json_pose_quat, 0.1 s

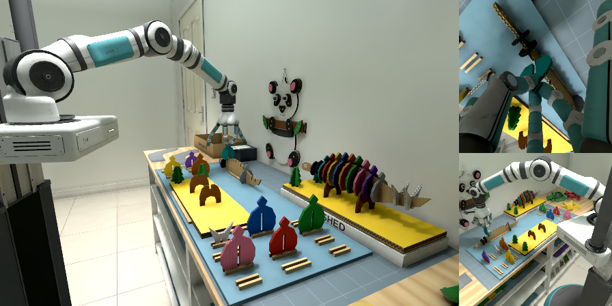R 572 484 150, -1 -2 -100, 27 -96 2, 3, tips 0 -8 146, 100 -32 140, 6 8 146, -6 8 146, -89 -29 145. Base. Camera 435 -670 371, 12 97 -22, 99 -13 -1
{"arm": {"position": [0.572, 0.484, 0.150], "rotation": [0.009, 0.991, 0.136, -0.004], "gripper": 0.003, "thumb": [0.000, -0.008, 0.146], "index": [0.100, -0.032, 0.140], "middle": [0.006, 0.008, 0.146], "ring": [-0.006, 0.008, 0.146], "little": [-0.089, -0.029, 0.145]}, "base": [0.000, 0.000, 0.000]}

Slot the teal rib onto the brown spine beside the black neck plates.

{"arm": {"position": [0.572, 0.484, 0.146], "gripper": 0.006, "thumb": [0.000, 0.013, 0.130], "middle": [-0.007, -0.009, 0.132], "ring": [0.005, -0.007, 0.134]}}
